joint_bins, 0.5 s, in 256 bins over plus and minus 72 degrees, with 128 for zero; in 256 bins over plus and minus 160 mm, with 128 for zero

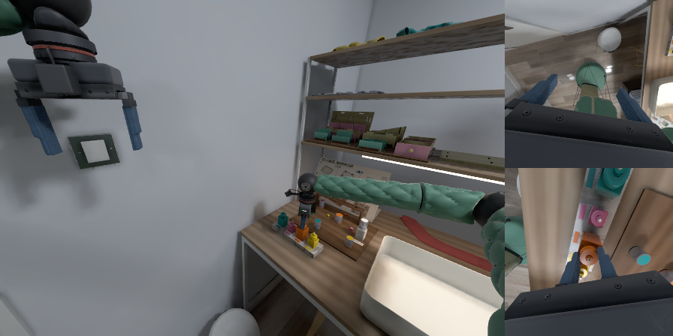R joints 91 69 -97 111 88 -84 -11, 703 -431 109, 0 0 -100, 80 -61 0, 31. L joints 130 48 -86 120 -49 104 -101, 498 153 563, 0 0 -100, 0 -100 0, 110. Torso joints 609. Base. Camera 150 -27 628, 90 -26 -35, -27 -96 0

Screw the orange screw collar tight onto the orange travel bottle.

127 128 129 128 128 128 232 54 128 128 128 128 128 128 128 255 126 128 128 128
